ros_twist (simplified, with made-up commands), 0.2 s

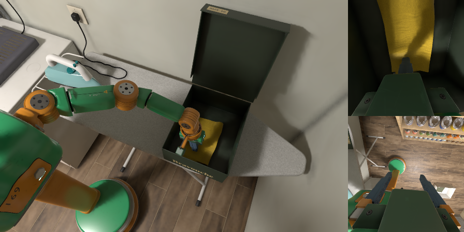R 337 -181 1278, 0 0 -100, 0 -100 0, 80. L 460 350 902, 14 1 -99, 99 2 14, 0. Camera 521 52 1722, -21 43 -88, 92 40 -2

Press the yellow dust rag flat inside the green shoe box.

right_twist: {linear: {x: 0.000, y: 0.000, z: 0.000}, angular: {x: 0.00, y: 0.00, z: 0.00}}
right_gripper: {position: 0.080}
left_twist: {linear: {x: 0.001, y: 0.003, z: -0.012}, angular: {x: 0.00, y: 0.00, z: 0.00}}
left_gripper: {position: 0.000}
